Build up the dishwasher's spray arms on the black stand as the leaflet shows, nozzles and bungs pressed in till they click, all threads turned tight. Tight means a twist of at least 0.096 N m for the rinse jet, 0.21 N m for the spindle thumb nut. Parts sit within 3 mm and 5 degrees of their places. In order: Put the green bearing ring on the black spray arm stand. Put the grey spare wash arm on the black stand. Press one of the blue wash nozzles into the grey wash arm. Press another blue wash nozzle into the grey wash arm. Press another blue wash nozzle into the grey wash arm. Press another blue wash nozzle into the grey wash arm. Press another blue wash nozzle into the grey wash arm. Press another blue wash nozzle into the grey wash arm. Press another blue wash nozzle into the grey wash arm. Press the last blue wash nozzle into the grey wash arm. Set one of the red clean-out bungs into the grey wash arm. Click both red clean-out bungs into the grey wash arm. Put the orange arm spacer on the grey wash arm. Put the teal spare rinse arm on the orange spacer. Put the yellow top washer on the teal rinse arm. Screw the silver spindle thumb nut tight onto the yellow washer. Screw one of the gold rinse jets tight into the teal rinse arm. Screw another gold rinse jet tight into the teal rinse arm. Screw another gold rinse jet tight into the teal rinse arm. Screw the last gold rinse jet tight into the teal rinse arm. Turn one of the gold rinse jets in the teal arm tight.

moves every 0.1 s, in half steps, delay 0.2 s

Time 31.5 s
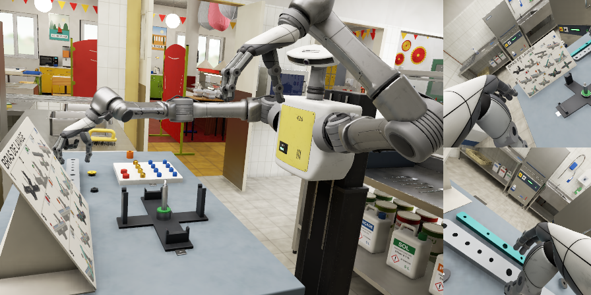C513 R381591546501600500408501462063t512511634i526591636m507590636r489544571e464550622 L518515434500600500593500537104t509510633i525388635m507387635r489387631e605524429

R500526504
hold
R503502501500502500500
hold
hold
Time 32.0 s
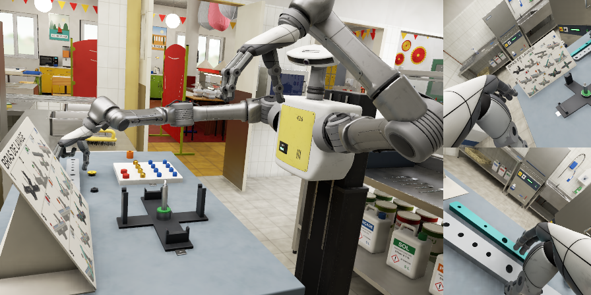C513 R379598548500600500408500462063t512511634i526591636m507590636r489544571e465554622 L518515434500600500593500537104t509510633i525388635m507387635r489387631e605524429

R503508503
R505518502e503506497
R503526503
R501526504
R503522503
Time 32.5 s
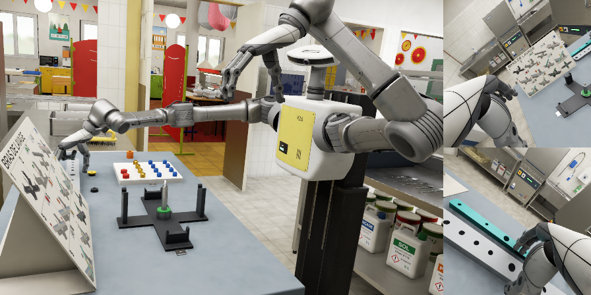C513 R379601548500600500407500462063t512511634i526591636m507590636r489544571e465555622 L518515434500600500593500537104t509510633i525388635m507387635r489387631e605524429

R503514503
hold
hold
Rm500502500
hold
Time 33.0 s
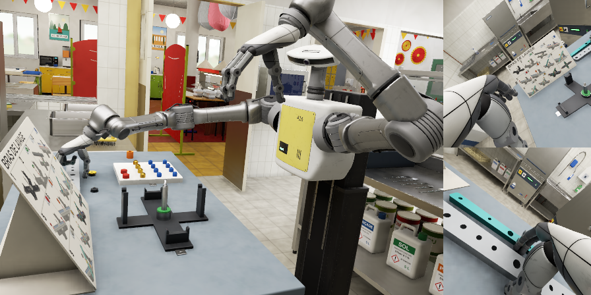C513 R379606548500600500407500462063t512511634i526591636m507590636r489544571e465557622 L518515434500600500593500537104t509510633i525388635m507387635r489387631e605524429

Rt500501500i500499500m500498500
Rt501504500i500495500m500495500
R501500504500502500500m500495500
Rt501504500i500495500m500495500
R503498503t501504500i500495500m500495500
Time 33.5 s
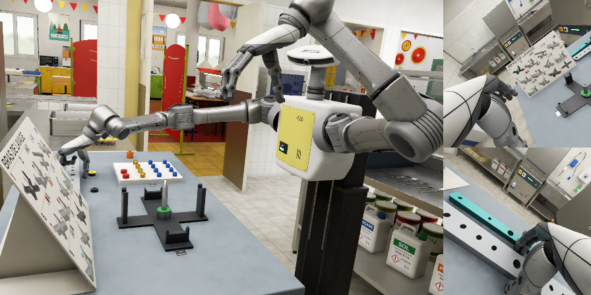C513 R379606548500600500407500463058t512513634i526588636m507587636r489544571e465558622 L518515434500600500593500537104t509510633i525388635m507387635r489387631e605524429

Rt501504500i500495500m500494500
Rt501504500i500494500m500494500
Rt501504500i500494500m500494500
Rt501504500i500494500m500498500
Rt500501500i500499500m500500499
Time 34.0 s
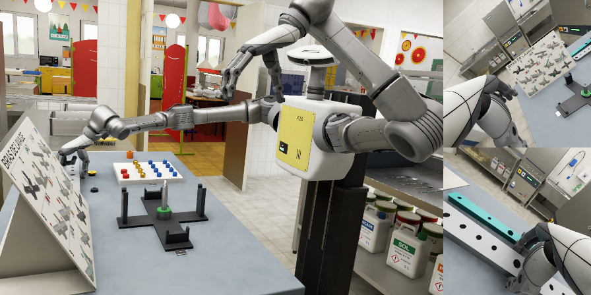C513 R379606548500600500407500463044t513519634i526579636m507579636r489544571e465558622 L518515434500600500593500537104t509510633i525388635m507387635r489387631e605524429

Rt501514497i499493498m499493497r500500499
Rt502528492i498486496m499485495r500500497
Rt504538487i497480494m499481493
Rt503537488r500500497
R503494501t503537488i498480495m499481494r500500497
R503480503t503537488r500500497
R504462505t503537487m500481493r500500497
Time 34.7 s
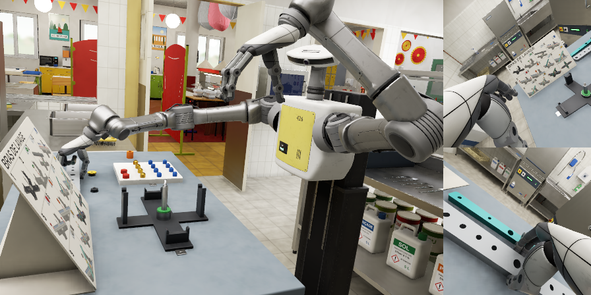C513 R379606548500600500407500463038t514523634i525577635m507577635r489544568e465558622 L518515434500600500593500537104t509510633i525388635m507387635r489387631e605524429

R514444510t503538487r500501497
R528436513t503538487r500501497
R551440521t503538487
R572450526t503538487r500501498e497482565
R585456521t503538487e500484562
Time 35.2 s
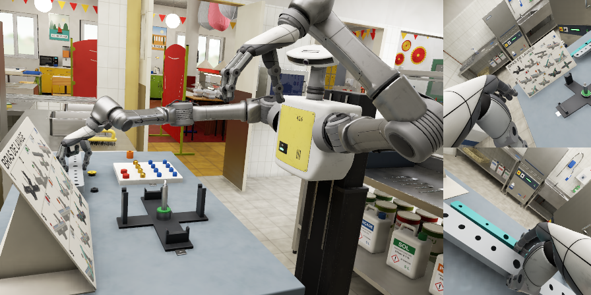C513 R382596549500600500407500463038t514522634i526576636m507576635r489545562e464554627 L518515434500600500593500537104t509510633i525388635m507387635r489387631e605524429

R591456509t503538487r500502499e502486546
R592456489t503538487e501488519
R588456471501498497500t503538487e499482498
R578458451t503538487
R570460437t503538487
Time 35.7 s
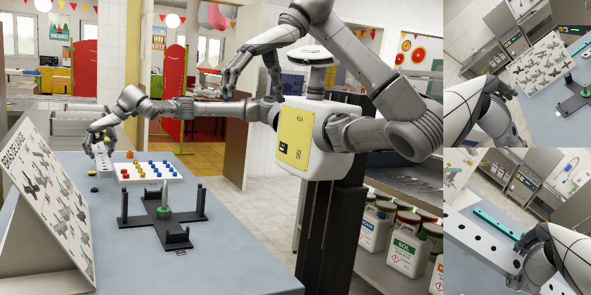C513 R404584551499600500407499463038t514522634i526576636m508576635r489547560e464550642 L518514434500600500593500537104t509510633i525388635m507387635r489387631e605524429

R564462427t503538487
R558466422t503538487
R553472425t503538487
R546476429t503538487e503480428
R538480441t503538487
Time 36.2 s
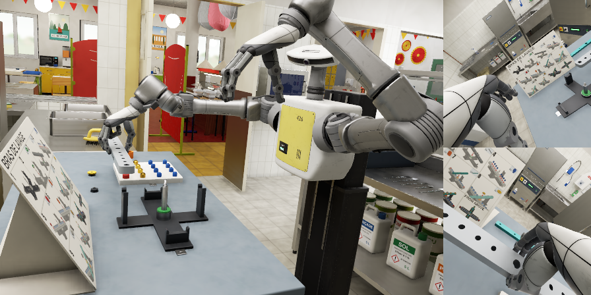C513 R422575534500600500407500463038t514522634i526576636m508576635r489547560e464546629 L518515434500600500593500537104t509510633i525388635m507387635r489387631e605524429

R530482455t503538487
R522486468t503538487
R516492481498498501500t503538487
R511494494t503538487
Rt503538487
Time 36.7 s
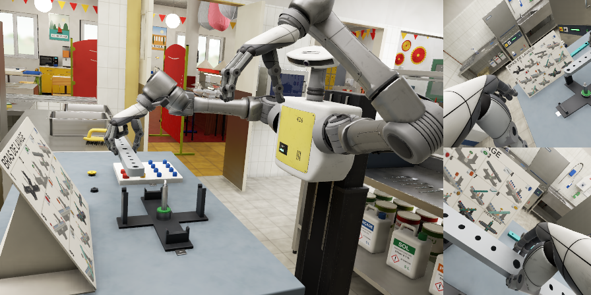C513 R432571518500600501407500463038t514522634i526576636m508576635r489547560e465542615 L518515434500600500593500537104t509510633i525388635m507387635r489387631e604525429

Rt503538487
R501496502t503538487
Rt503538487 B500501500
Rt503538487 B497507500
Rt503538487 B491518500
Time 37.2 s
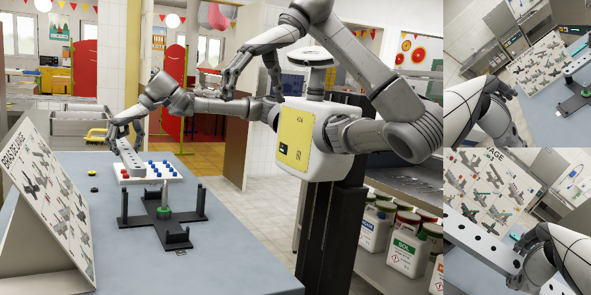C513 R433571517500600500407500462038t514522634i526576636m508576635r489547560e465542614 L518515434500600500593500537104t509510633i525388635m507387635r489387631e604525429

Rt503538487 B486531500
Rt503538487 B482542500
Rt503538487 B478550500
Rt503538487 B476553500
Rt503538487 B476553500
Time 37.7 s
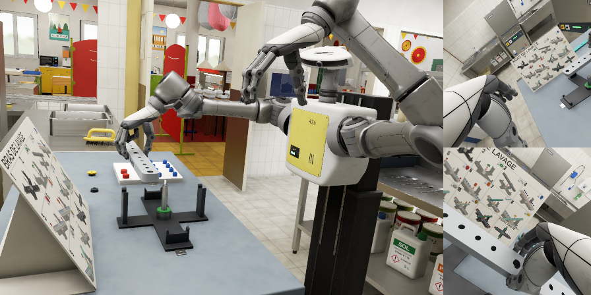C513 R445571505500600500408500462038t514522634i526576636m508576635r489547560e475542604 L530514423500600500593500537104t509510633i525388635m507387635r489387631e615524419

Rt503538487 B477550500
Rt503538487 B480543500
Rt503538487 B485534500
Rt503538487 B491522501
Rt503538487 B496509501
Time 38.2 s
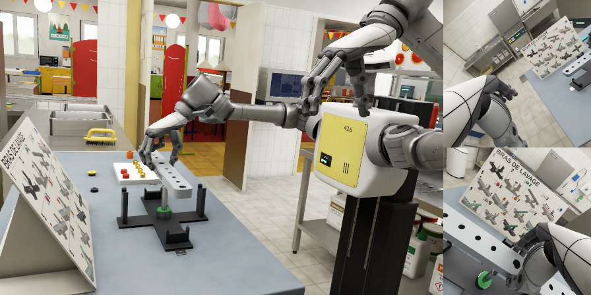C513 R466571484499600500408500462038t514522634i526576636m508576635r489547560e497542584 L552515402500600501593500537104t509510633i525388635m507387635r489387631e636525398

Rt503538487m498482493
Rt503538487
Rt503538487
R509492496500500500500t503538487m500482493
Rt503538487
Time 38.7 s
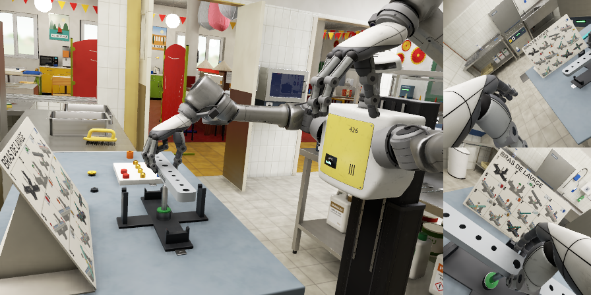C513 R468571483500600500407500462038t514522634i526576636m506576635r489547560e501542579 L553514400501600500593500537104t509510633i525388635m507387635r489387631e640525394

Rt503538487
Rt502538487
Rt502538487
R501496504t502538487
R503498503t502538487
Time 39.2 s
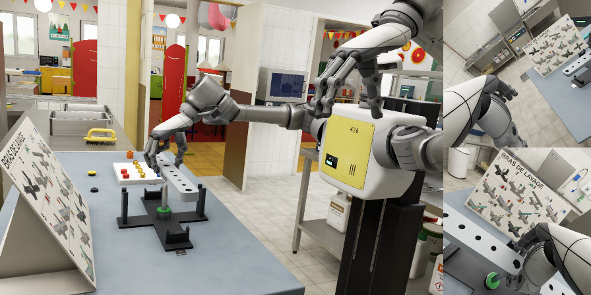C513 R469571482500600500407500462038t514522634i526576636m507576635r489547560e501542579 L554515399500600500593500537104t509510633i525388635m507387635r489387631e641525394

R502508506500502500500t502538487
R498522507500504500500t502538487
R498532507t502538487
R501538504t502538487
R503554503t502538487
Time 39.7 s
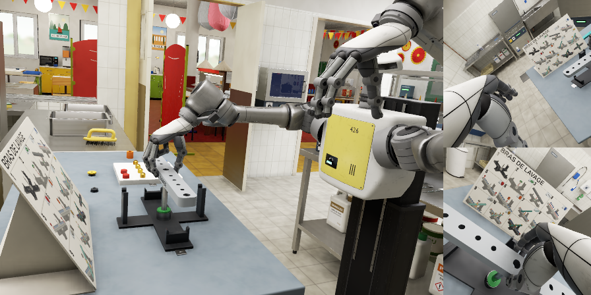C513 R468575482500600500407500464038t514522634i526576636m507576635r489547560e501544579 L554515399500600500593500537104t509510633i525388635m507387635r489387631e641525394

R503568503t502538487
R501568504t502538487
R500560504t502538487e503532503
R501542502t502538487
R501526504t502538487
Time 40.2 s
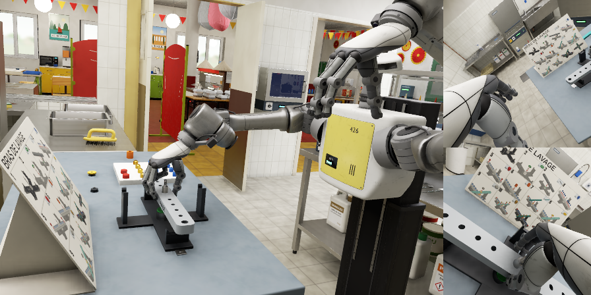C513 R469592482500600500407500464038t514522634i526576636m507576635r489547560e501554581 L554515399500600500593500537104t509510633i525388635m507387635r489387631e641525394

R501510504t502538487
Rt502538487
Rt502538487
Rt502538487
R503500501t501529492i498486496m499486496
Rt500510498i499495499m500495499
Rt500499500i500501500m500501500
hold
Ri500501500
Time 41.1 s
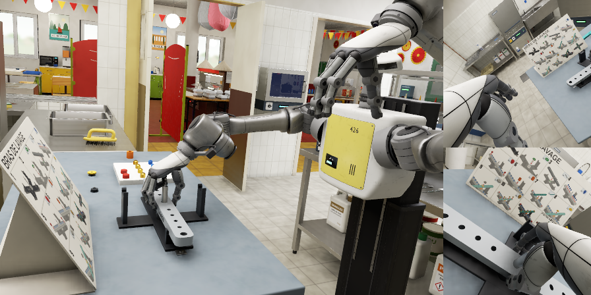C513 R469598483500600500407500464039t514522634i526576636m507577636r489547560e502558581 L554515399500600500593500537104t509510633i525388635m507387635r489387631e641525394

Rt500500499m500501500
R501496504t500498500i500503500m500503500
R501480504t499495500i500507500m500507500r500499503
R501458504t499494500i500509500m500509500r500497506
R501434502t499497500i500506500m500505500r500497507
R501418502i500502500r500498506
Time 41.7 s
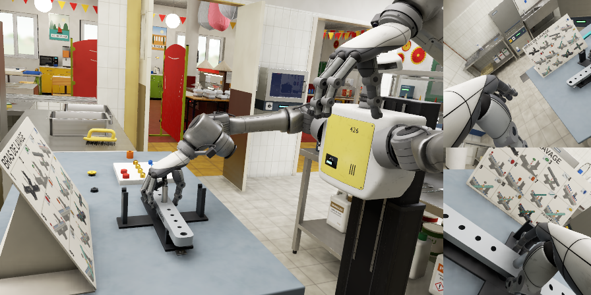C513 R469596483500600500407500464048t513517634i526581636m507582636r489547561e502557581 L554515399500600500593500537104t509510633i525388635m507387635r489387631e641525394

R501420504r500500505e498452488
R501434504t500501500r500500503e498456490
R501450502
R501466502
R501482504
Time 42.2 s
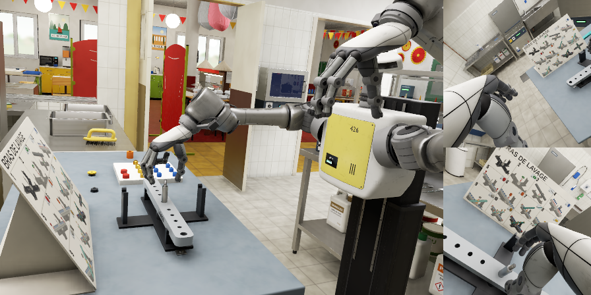C513 R469577482500600500407500464056t513514634i526587636m507587636r489544571e501546580 L555514399500600500593500537104t509510633i525388635m507387635r489387631e641524394

hold
hold
R501498502
hold
Rt500497501i499504501m499495498
Rt498490501i496512501m498477487
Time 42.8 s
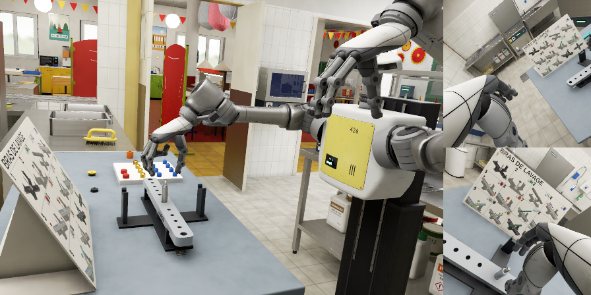C513 R469573482500600500407500464056t513515634i526587636m507587636r489544571e501544579 L554515399500600500593500537104t509510633i525388635m507387635r489387631e640525394

Rt497482500i494517500m499464466
Rt497480498i494517498m500470457
Rt498486498i494513497m501486467
hold
Rm501498493
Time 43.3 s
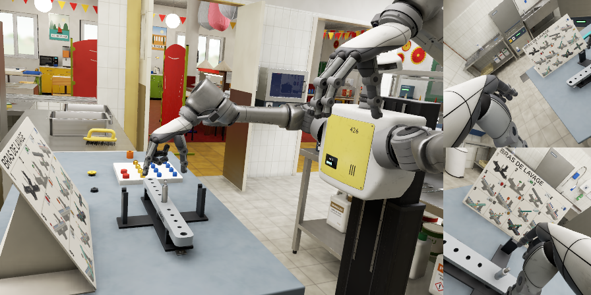C513 R469573482500600500407500464068t509494634i519608635m506548594r489544571e501544579 L554515399500600500593500537104t509510633i525388635m507387635r489387631e640525394

Rm501500494
hold
Rm500501498
hold
hold
hold
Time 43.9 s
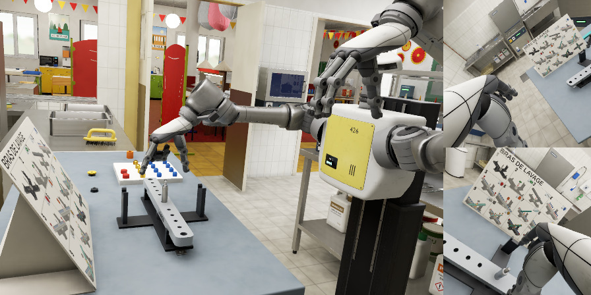C513 R469573482500600500407500464073t509490633i516612634m507547580r489544571e501544579 L554515399500600500593500537104t509510633i525388635m507387635r489387631e640525394

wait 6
R501494504t500502501i500498501
R501480504t501506501i500491502
R500464506t501509500i500488501
R500458517t502510500i500488500
R497462531t501507500i500490499
R490478553500498500500i500490500
R486496570t501502498i500490500
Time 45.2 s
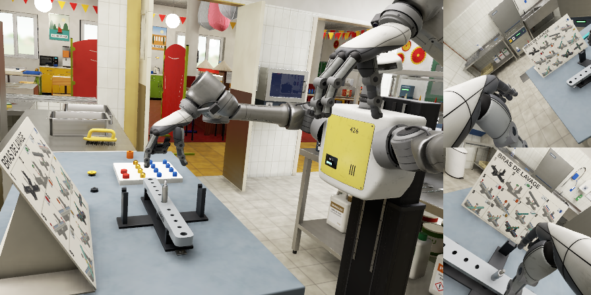C513 R468567484500600500407500464058t510499635i516599635m507547580r489544571e501540580 L554515399500600500593500537104t509510633i525388635m507387635r489387631e640525394

R485510578500498500500t501505500i500490500e493508573
R487514578500496500500t501508500i500490500
R487516578t502510500i500490500
R487516578502498499500t502511500i500494500
R485516578502498499500t502510500i500496500
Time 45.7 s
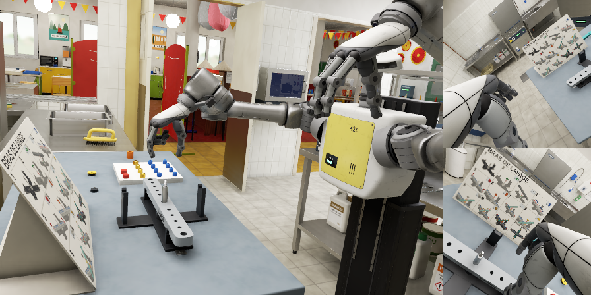C513 R465566501499600500408499461041t512507634i516583635m507547580r489544571e499541597 L554514399500600500593500537104t509510633i525388635m507387635r489387631e641524394

R485520578499498498500t502509500i500496500
R487522578499496498500t501508500
R487522578t500498500i500499500
R486524576500498500500t500507499i501489498m500500498r500500499
R485524574500498500500t500500501i500499500m499500500r500500501e520506563
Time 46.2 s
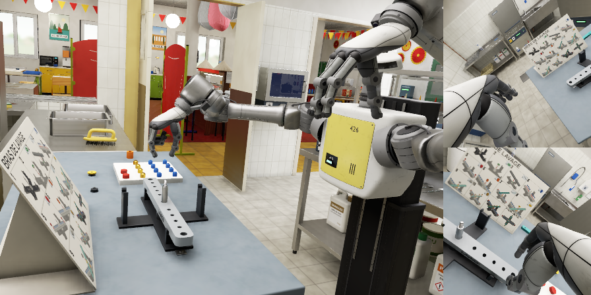C513 R460572522500600500409500459022t514523634i517574635m507547580r489544571e502546618 L554515399500600500593500537104t509510633i525388635m507387635r489387631e641524394

R486526576t500503501m500500501r500500501e521502562
R486526576500498500500t500505500i500499500m500500501 Le491504499
R486524576500496500500t502518496i502485496m500500497r500500497
R488524575t500501500i499502500m500500499r499500500
R488530575500498500500m500500501r500500501
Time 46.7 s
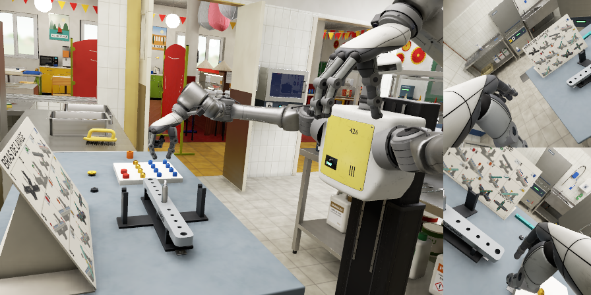C513 R456580542500600500410500457017t515526634i517571635m507547580r489544572e508547637 L554515399500600500593500537104t509510633i525388635m507387635r489387631e640525394

R486532571500498500500
R489540562
R492548548499498498500
R496556529
R499556513
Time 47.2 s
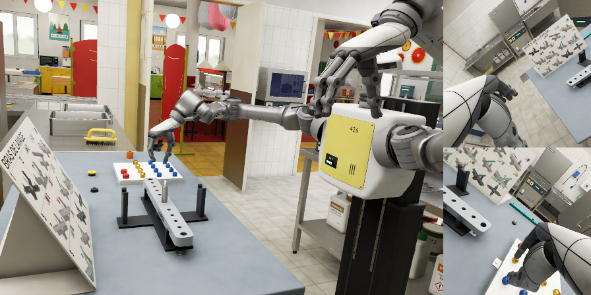C513 R452589562500600500411500455016t515528634i516573635m507547580r489544572e517549652 L554514399500600500593500537104t509510633i525388635m507387635r489387631e641525394

R501544504
R501528502
R503514501
hold
hold
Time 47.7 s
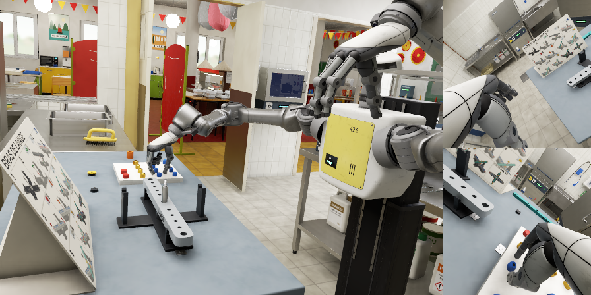C513 R451601566501600500411500454016t515527634i516573635m507547580r489544572e519554655 L554515399500600500593500537104t509510633i525388635m507387635r489387631e640525394

hold
hold
hold
R500498500
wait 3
Rt501505500i500498500
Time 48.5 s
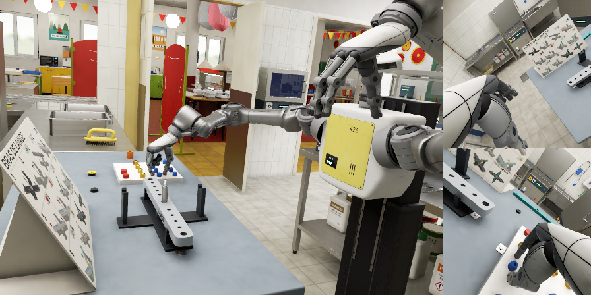C513 R451602565500600500411500454016t515527634i516573635m507547580r489544572e519555655 L554515399500600500593500537104t509510633i525388635m507387635r489387631e640525394

R501498502501502502500t501507500i500496500
hold
R503498501t501505500i500496500
Rt500500499i500496500
Rt500499500i500496501
Ri501496500
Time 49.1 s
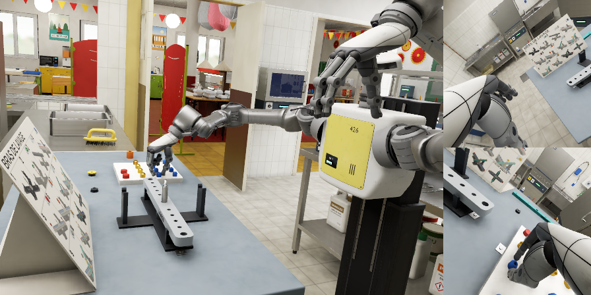C513 R451602565500600500411500455007t516534635i517568635m507547580r489544572e519555655 L554514399500600500593500537104t509510633i525388635m507387635r489387631e640525394

R501496502i501494500
R503484501i501494500
R502468499t500506499i500496499
R502452493t502515496i502489496m500500497r500500497
R503442480t502523493i503483492
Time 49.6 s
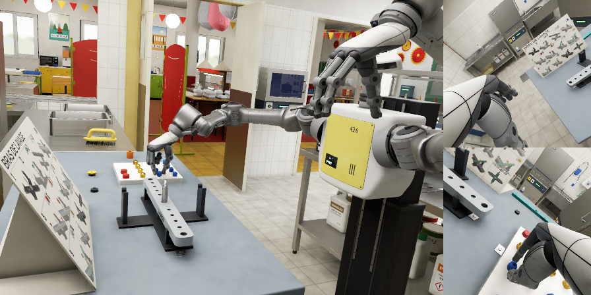C513 R451600565500600500411500455007t515532635i517563636m507547580r489544572e519554655 L554515399500600500593500537104t509510633i525388635m507387635r489387631e640525394

R504446454t502523492i503480491m500500496r500500497
R505454428500498500500t502523492i503479491m500500497r500500497
R505462411t502522492m500500497r500500497
R505466400t502522492m500500497r500500497
R507470395500498500500t502522492m500500497r500500497e455492404
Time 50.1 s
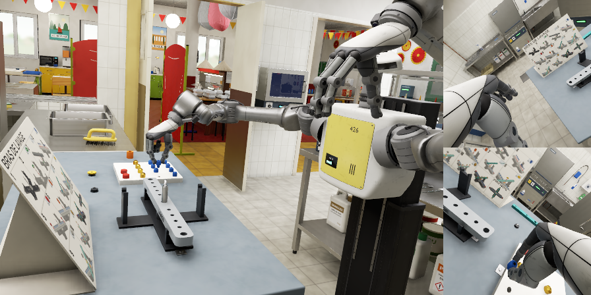C513 R452587553500600500411500455004t516535634i517562635m507547576r489544567e514551647 L554514399500600500593500537104t509510633i525388635m507387635r489387631e640525394

R509476398t502522492m500500497r500501497
R506486408t502522492m500500497r500501497
R505498423t502522493m500500497
R504518449t502522493m500500497r500501498
R503532473498498501500t502522492m500501498
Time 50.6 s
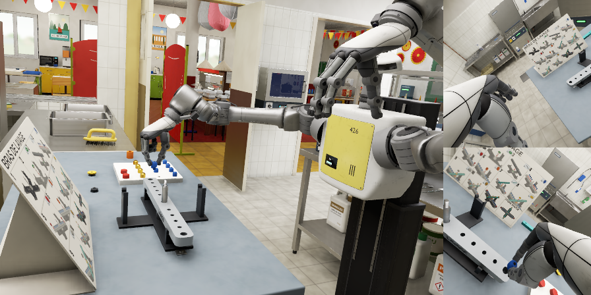C513 R453581525500600500411501454004t516535634i517563635m507548571r489545562e503550623 L554515399500600500593500537104t509510633i525388635m507387635r489387631e640525394

R503534490t502522492m500501498r499502499
R501526502t502522492
R501514504t502522492
Rt502522492
R503498501t502522492
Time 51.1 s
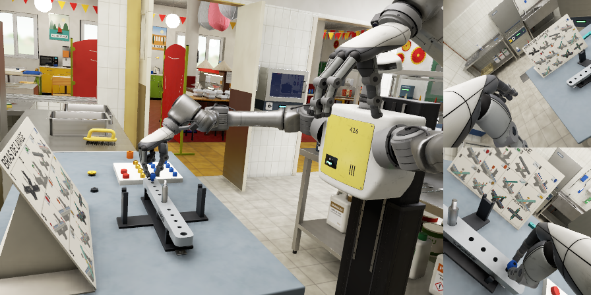C513 R453589520500600500412500453004t516535634i517563635m507549568r489547560e502555616 L554515399500600500593500537104t509510633i525388635m507387635r489387631e640525394

Rt502522492
Rt502522492
Rt502522492
R500498504t502522492
Rt502522492
R501498504t501522492
Rt501522492
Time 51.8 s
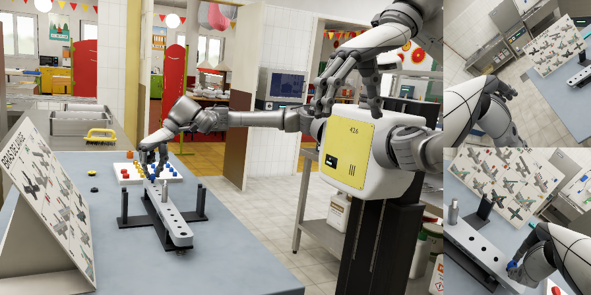C513 R453589520500600500412500453004t516535634i517563635m507549568r488547560e502555616 L554515399500600500593500537104t509510633i525388635m507387635r489387631e640525394

Rt501522492
Rt501522492
R501500504t501522492
R500504504t501522492
R500506504t501522492
R500508504t501522492
R501506504t501522492
R501504504t501522492
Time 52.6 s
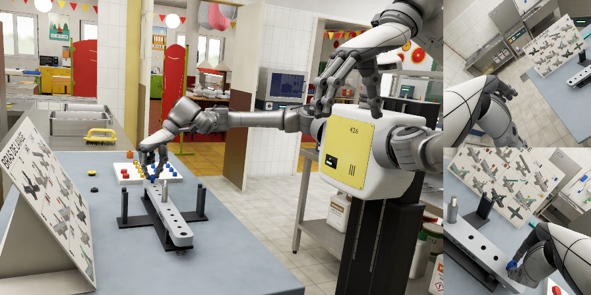C513 R453590520500600500412500453004t516535634i517562635m507549568r488547560e502556617 L554515399500600500593500537104t509510633i525388635m507387635r489387631e640525394

Rt501522492
Rt501522492
Rt501522492
R501498502t501522492
R501492502t501522492
R501488504t501522492
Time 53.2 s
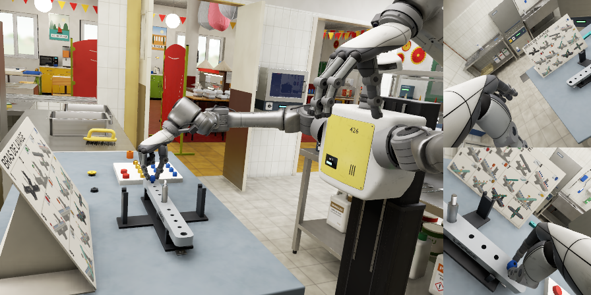C513 R453591520500600500412500453004t516535634i517562635m507549568r488547560e502556617 L554515399500600500593500537104t509510633i525388635m507387635r489387631e640525394

R501488504t501522492
Rt501522492
R501496502t501522492
Rt501522492i504478491
Rt501522492
